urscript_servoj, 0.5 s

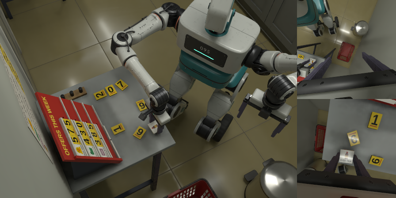R joints 100 15 -96 85 -81 88 93, 479 -28 29, 1 -1 -100, -41 -91 0, 54. L joints -12 136 38 87 -44 107 -155, 376 339 311, 0 0 -100, 0 100 0, 128. Torso joints 221. Camera 1073 293 1464, -42 -26 -87, -56 83 2
servoj([1.7431, 0.2563, -1.6705, 1.4762, -1.4131, 1.5321, 1.6298]) # right
rq_move(148) # right
servoj([-0.2126, 2.3759, 0.6673, 1.5185, -0.7648, 1.8651, -2.6997]) # left
rq_move(0) # left
set_torso([0.221])

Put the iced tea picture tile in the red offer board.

servoj([1.8937, 0.4275, -1.8080, 1.7466, -1.7050, 1.5213, 1.7555]) # right
rq_move(168) # right
servoj([-0.2132, 2.3752, 0.6669, 1.5195, -0.7654, 1.8640, -2.6996]) # left
